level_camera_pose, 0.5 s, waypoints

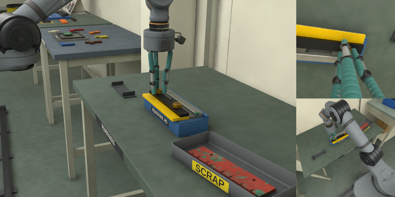R 35 382 1130, 0 100 -1, -96 0 27, 25. Base. Camera 467, 0 35 94, 100 0 0
R509596533500600499404500527025 B500500500

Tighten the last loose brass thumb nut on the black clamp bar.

R509596533500600500432500573016
